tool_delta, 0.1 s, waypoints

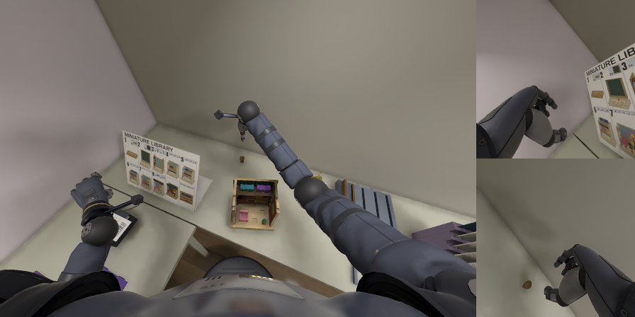R 22 505 539, 0 100 0, 3 0 100, 27, tips 15 18 124, 15 76 125, 6 43 74, -10 40 66, -21 39 60. L -477 501 278, -45 71 55, 45 71 -54, 28, tips 14 -18 124, 15 -76 126, 6 -44 74, -10 -40 66, -21 -39 60. Base. Head 0 52. Camera 723, 0 79 62, 100 0 0

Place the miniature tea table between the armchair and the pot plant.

R500505504500499501501t500500500m501500499r500500500l499501499 L503498504500501501499t500500500i500500500m500500500r500500500l500499499 B499500500
